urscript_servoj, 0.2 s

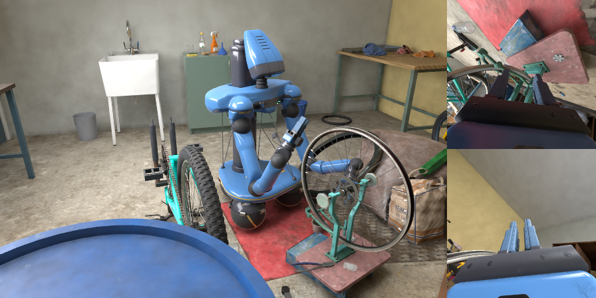R joints 17 26 121 127 -44 63, 501 -216 797, 20 52 83, 10 -85 51, 16. L joints 0 23 91 45 -104 -39, 574 66 295, 7 -69 -72, 83 44 -35, 50. Torso joints 10. Base. Camera 1401 -1460 1270, -71 59 -38, 65 76 -2
servoj([0.2986, 0.4528, 2.1089, 2.2107, -0.7737, 1.0959]) # right
rq_move(211) # right
servoj([0.0081, 0.4064, 1.5884, 0.7912, -1.8191, -0.6818]) # left
rq_move(118) # left
set_torso([0.010])
set_base([0.000, 0.000, 0.0000])

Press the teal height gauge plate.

servoj([0.2986, 0.4528, 2.1098, 2.2089, -0.7733, 1.0976]) # right
servoj([0.0107, 0.4099, 1.5798, 0.8002, -1.8244, -0.6880]) # left
set_base([0.000, 0.000, 0.0001])
